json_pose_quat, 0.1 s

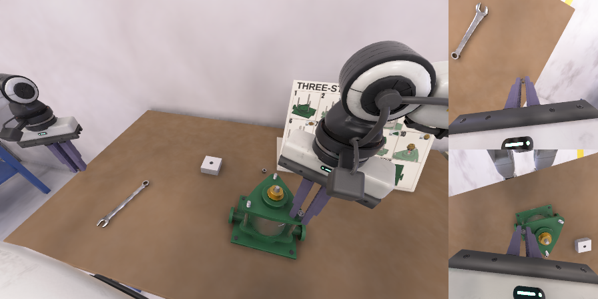R 361 -50 154, 0 0 -100, 28 96 0, 12. L 336 603 55, 0 0 -100, -64 77 0, 12. Base. Head 21 43. Camera 148 30 481, 69 26 -68, 36 -93 0
{"right": {"position": [0.361, -0.050, 0.154], "rotation": [0.002, 0.139, 0.990, -0.001], "gripper": 0.012}, "left": {"position": [0.336, 0.603, 0.055], "rotation": [0.000, -0.338, 0.941, -0.001], "gripper": 0.012}, "base": [0.000, 0.000, 0.000], "head": [0.366, 0.743]}

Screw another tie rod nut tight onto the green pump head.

{"right": {"rotation": [0.002, 0.338, 0.941, -0.002], "gripper": 0.000}, "left": {"position": [0.336, 0.603, 0.054], "gripper": 0.000}}
